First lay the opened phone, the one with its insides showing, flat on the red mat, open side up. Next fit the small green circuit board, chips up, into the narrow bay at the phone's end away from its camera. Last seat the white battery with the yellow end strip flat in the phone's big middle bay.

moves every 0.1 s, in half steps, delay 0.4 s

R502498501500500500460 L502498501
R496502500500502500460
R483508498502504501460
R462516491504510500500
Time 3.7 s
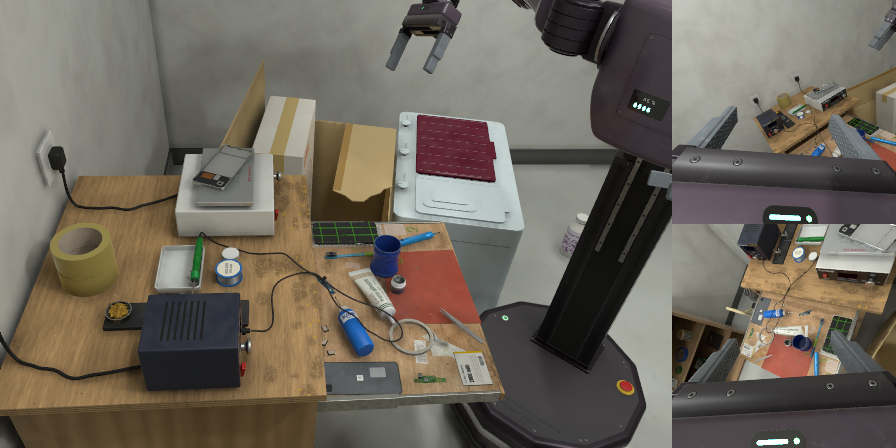C540 R546624517462573444452536580110e623606600 L614605402406507534533543584110e749628395

R437526487507516499500 L502500501
R419534482509520500462
R410538482509522500500
R406538480511524501500
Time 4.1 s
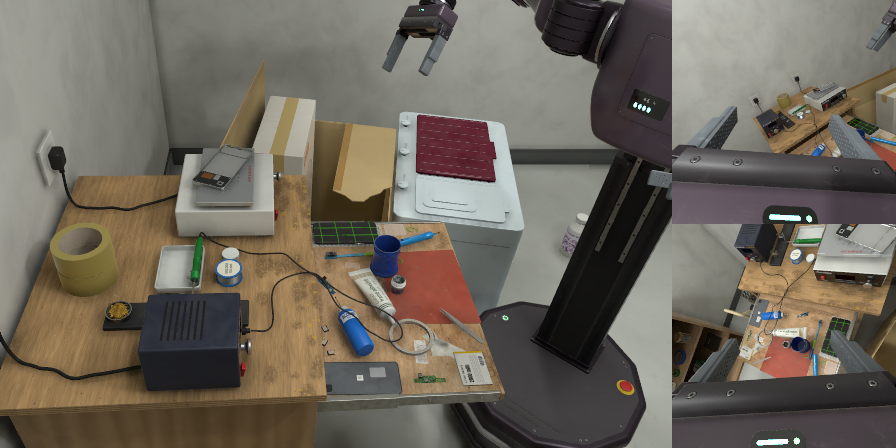C540 R543626516460574445454535581108e621605600 L614605402406507534533543584110e748628394

R406538480512524499500e396482461
R406538480512524499500e398494453
R404540481511524501500e403500444
R406540480511524501500
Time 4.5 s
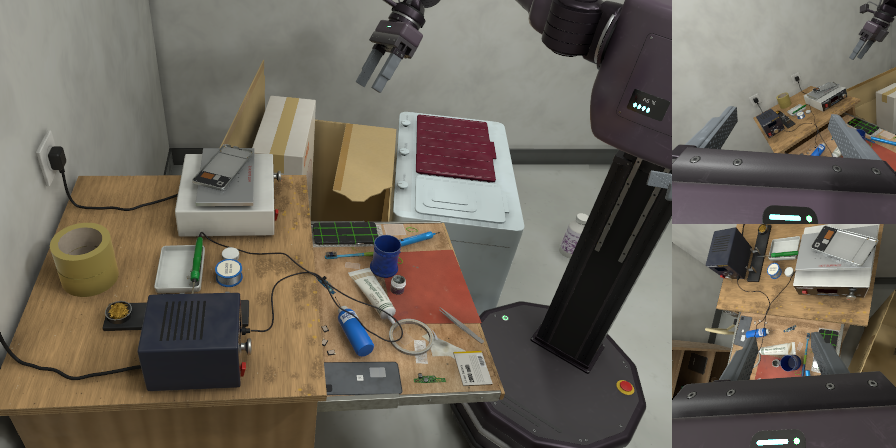C540 R524634512454578457467530590063e605598598 L613605402406507534533542584110e749628395

R406538480511524501500
R406536480511524501500
R408536481511524501500
R408538481511524501500
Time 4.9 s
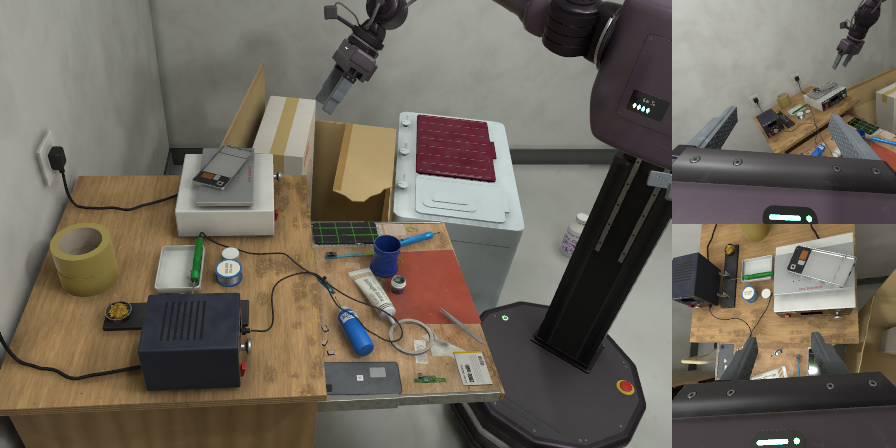C540 R503643507448581473484522596063e583595588 L613605402406507534533542584110e749628395

R406538480511524501500
R410542482513526500500
R415546485513528500500
R424552490512526502500
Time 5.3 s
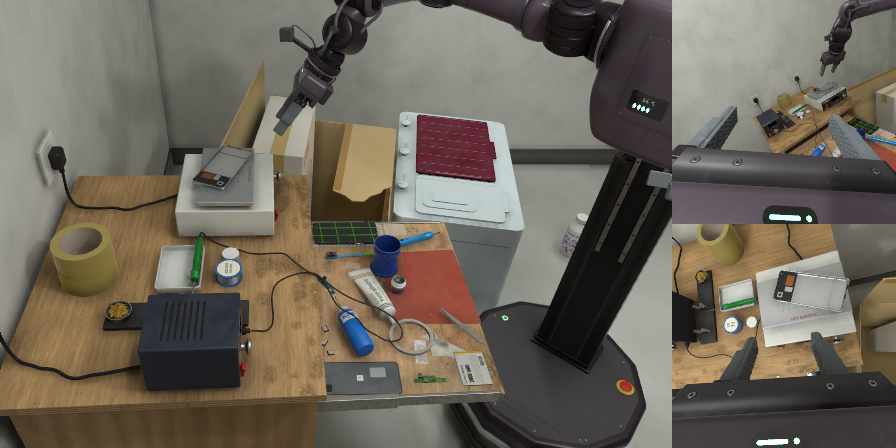C540 R481652503445583489502514599063e565599572 L613605402406507534533543584110e749627395

R438558497511522501500
R460550504506516501500
R479534505504510502500
R493516505
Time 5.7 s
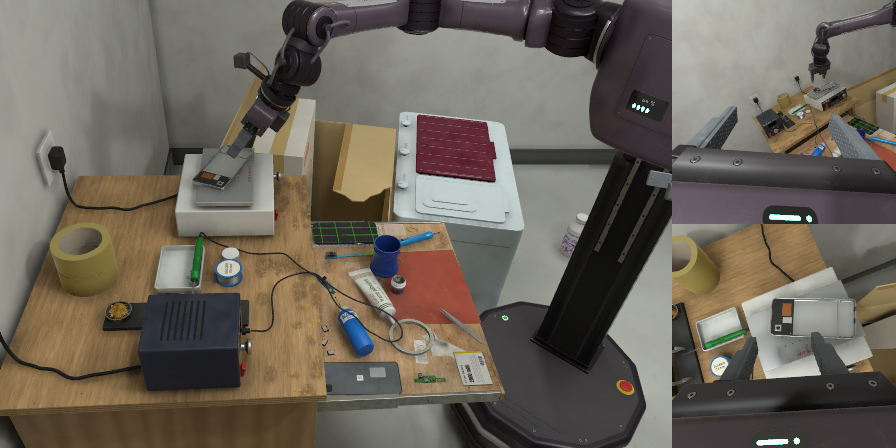C540 R461663499446584508522505598063e553605549 L613605402406507534533542584110e749627395

R501502503501502503500
hold
hold
R502498501
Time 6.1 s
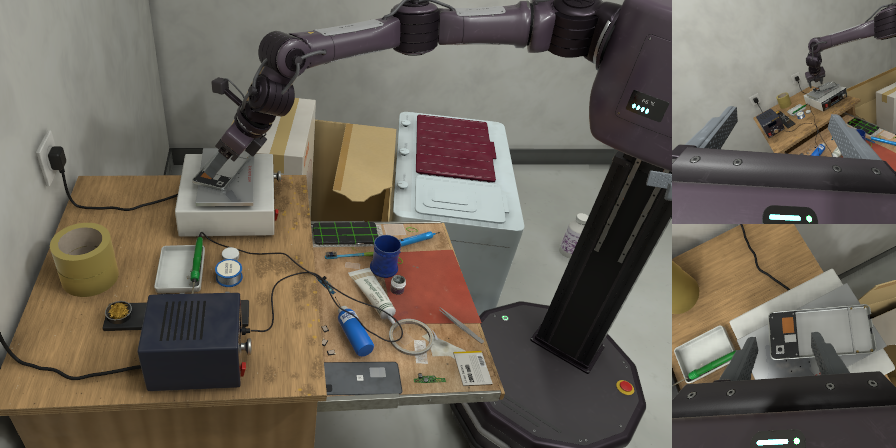C540 R453674499448583517532500595063e550608532 L613605402406507534533542584110e749627395

hold
R502498501500500500496
R497504501
R490514502
R485522503500498500500
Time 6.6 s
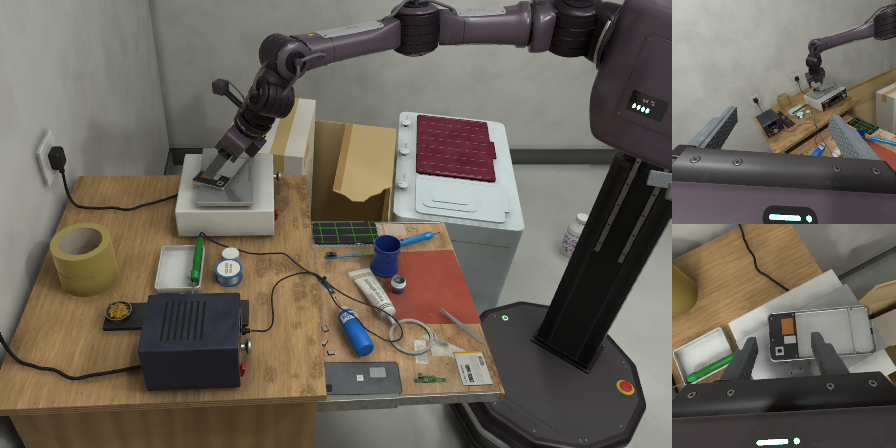C540 R453674499447583518532500595063e550609532 L613605402406507534533543584110e749627395

R481526506
R488522505
R496516503
R501512503
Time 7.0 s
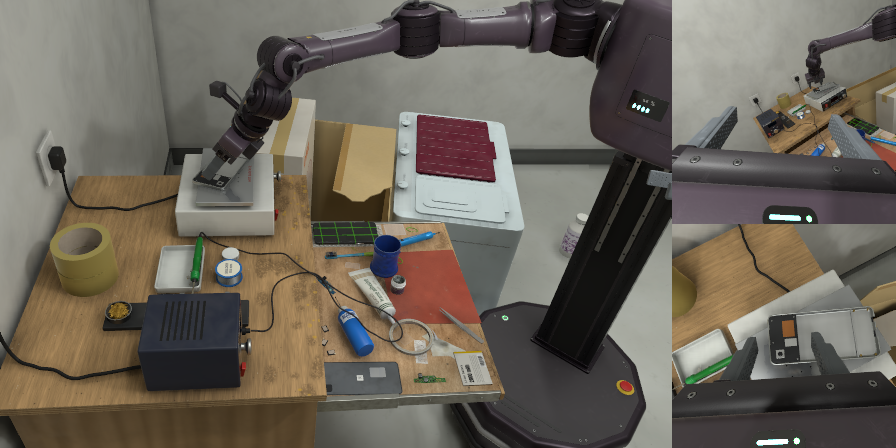C540 R451676499447583518532500595063e550609530 L614605402406507534533543584110e749627395

R502508501
R503502499
R504498500
hold
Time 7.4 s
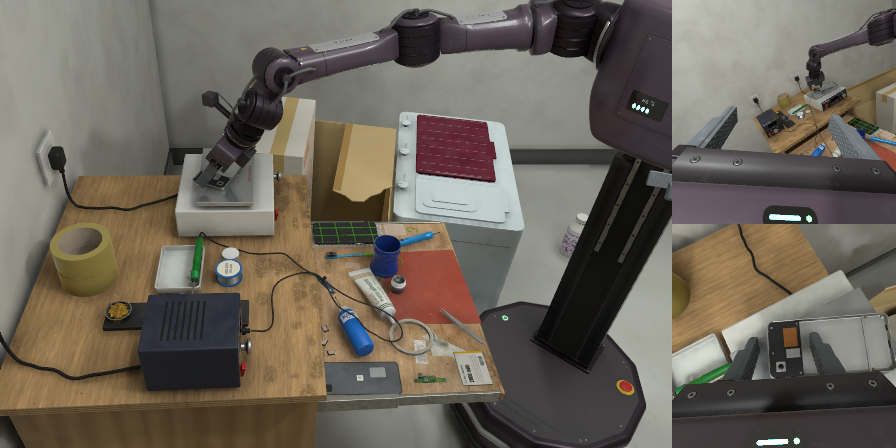C540 R447681500447583518532500595059e550611524 L613605402406507534533542584110e749627395

R505498503500500500460
R504498502500500500460
R504496502500500500460
hold
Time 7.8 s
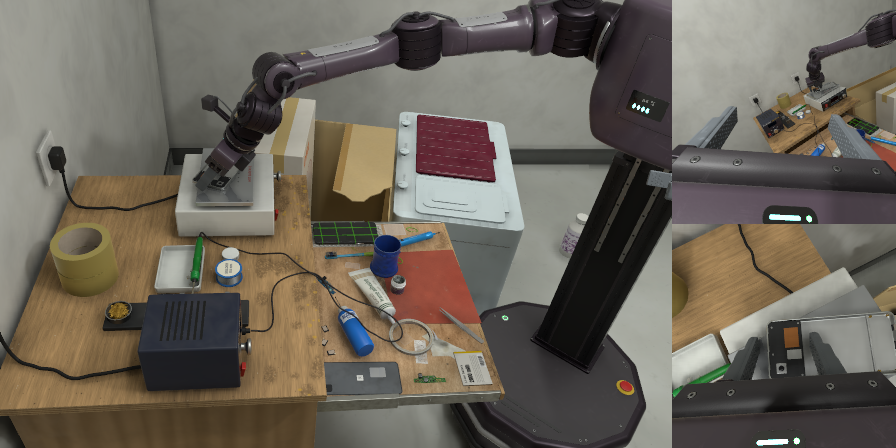C540 R447683500447583518531500595059e550612523 L613605402406507534533542584110e749627395

hold
R504498500500500500460
R504496500500500500490
R504488500500500500490
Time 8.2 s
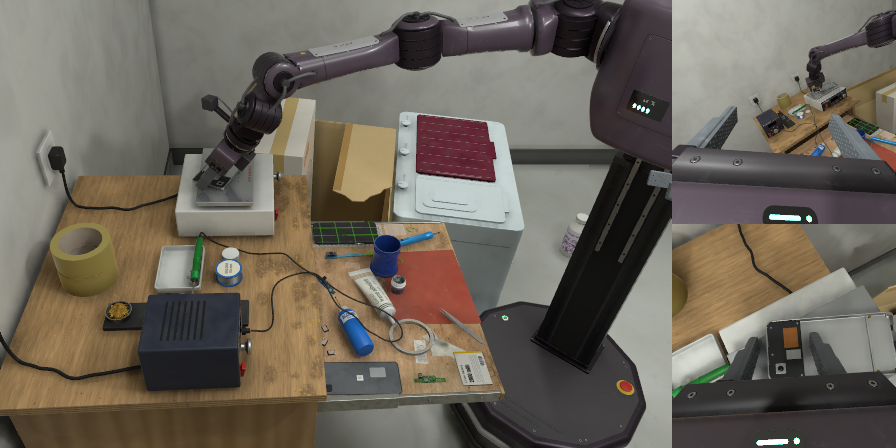C540 R447683500447583518532500595058e550612523 L614605402406507534533543584110e749627395

R504476500500500500490
R506462501
R505454503
R504460500
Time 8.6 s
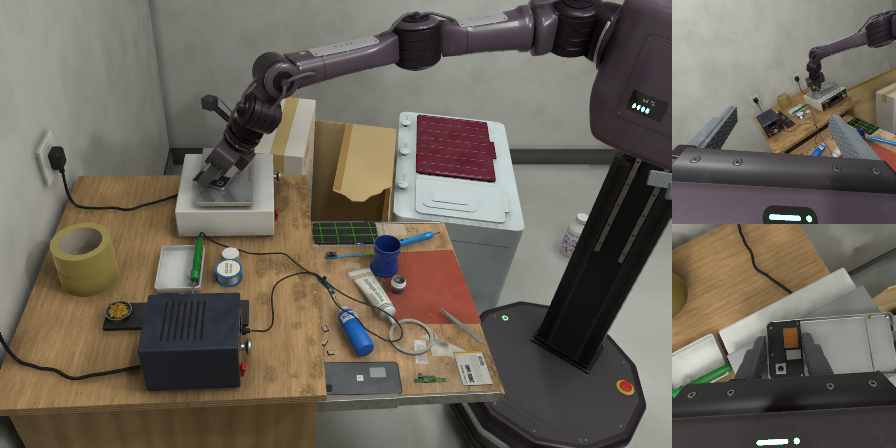C540 R447683500447583518532500595042e550612523 L613605402406507534533543584110e749627395

R506474501
R504486500
hold
hold
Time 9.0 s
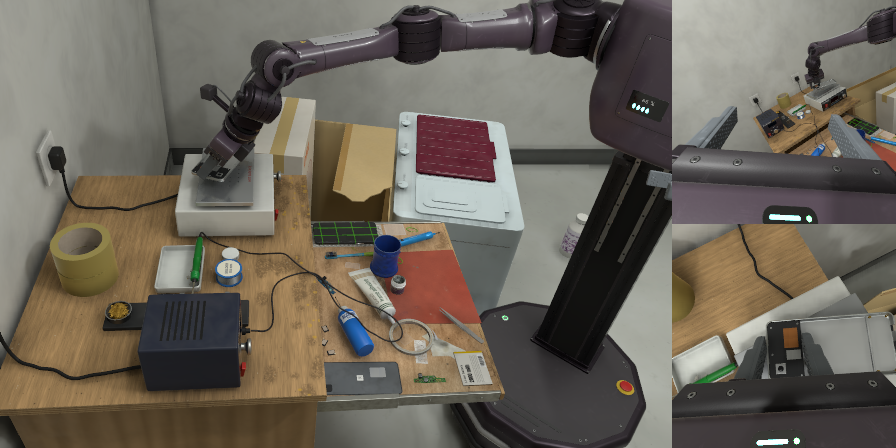C540 R447676500447583517531500595042e550609525 L613605402406507534533543584110e749627395

hold
R505496503
R508496502
R519496499
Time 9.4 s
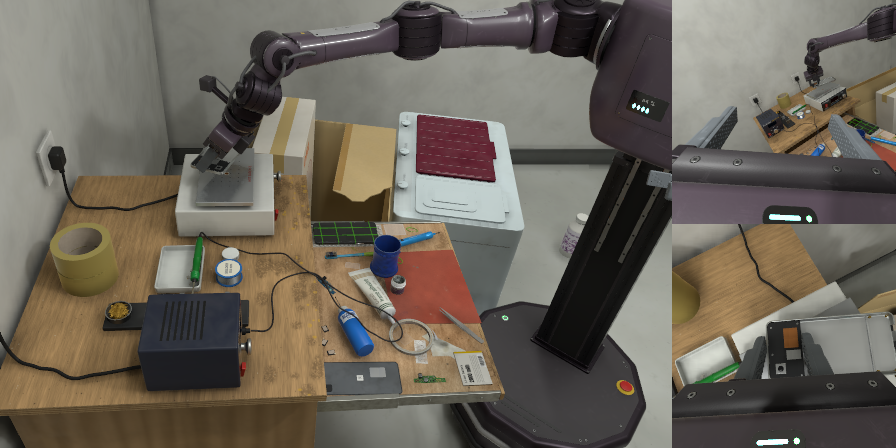C540 R447673500447583518532500595042e549608525 L613605402406507534533542584110e749627395

R533496493502498501500e499496529
R557496487500496500500
R579496483500494500500
R593498481500492500500
R601500479500492500500
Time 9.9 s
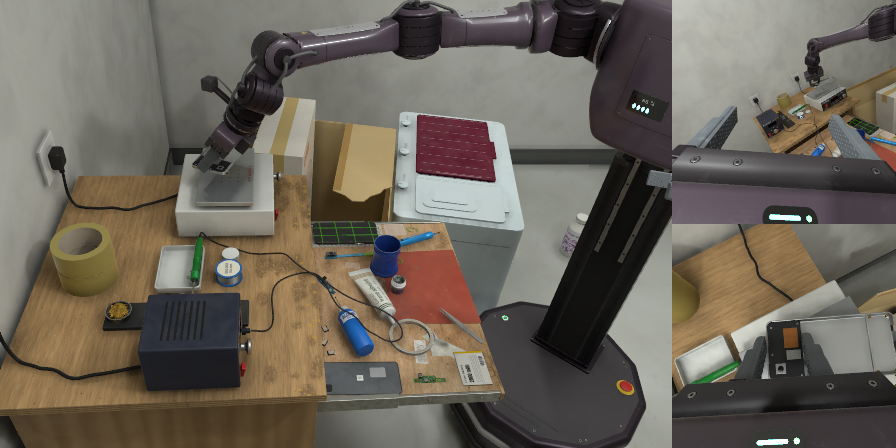C540 R448673500447583518532500595042e549608527 L613605402406507534533542584110e749627395

R605502476500492500500
R603504475501490498500
R602510477501490498500
R601516476500492500500
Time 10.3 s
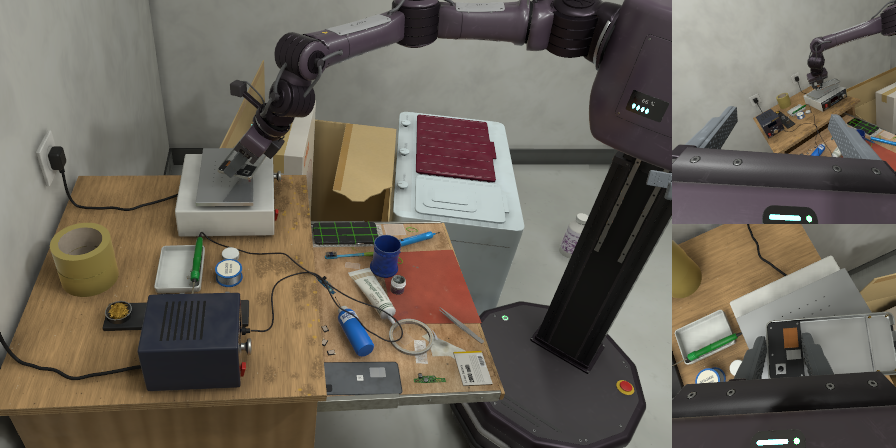C540 R464673496446583515527500596042e551608542 L613605402406507534534543584110e749627395

R601520476500492500500
R600526478501492498500
R598532477501492498500
R596538476500490500500
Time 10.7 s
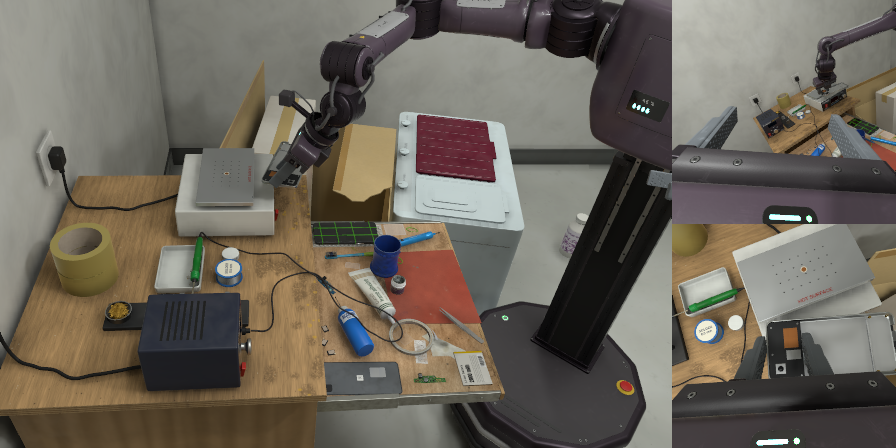C540 R487675491445583511520500598042e554607551 L613605402406507534534543584110e749628395

R595540478500490500500e493504478
R595540478500492500500e487496464
R593538477500492500500e483490450
R593540479501490498500e483484437
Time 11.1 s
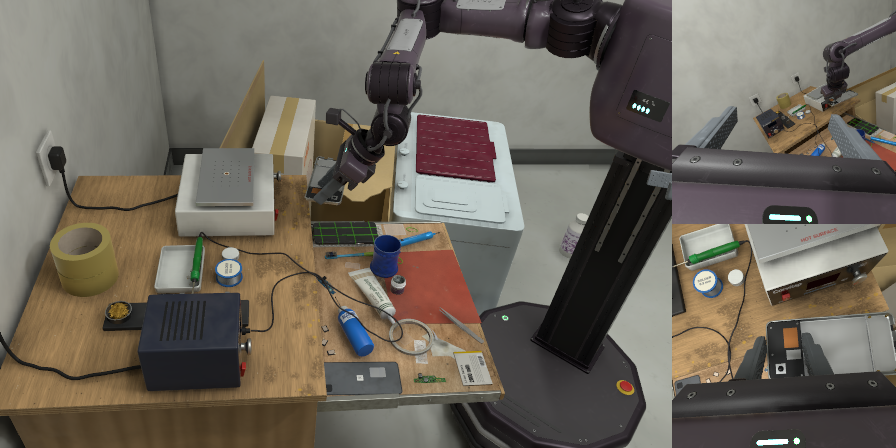C540 R508681486444583508514500599042e554609552 L614605402406507534534543584110e749628395

R593540479501492498500e482486423
R594540479500492500500e485486404
R593542481502490501500e490490389
R591546482502490501500e500500380
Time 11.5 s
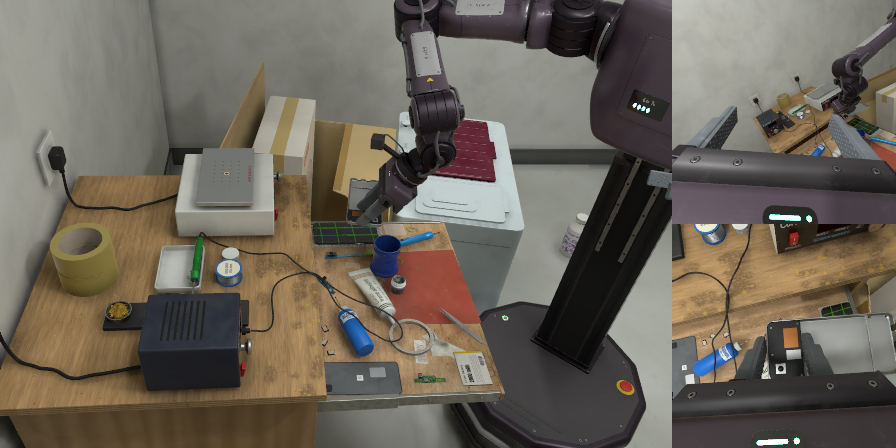C540 R530690481444583504507500600042e552609546 L614605402406507534533543584110e749627395

R586552482500492500500e513514380
R582560482501492498500e525524384
R571572485501492498500e534534396
R556578489500492500500e537546420
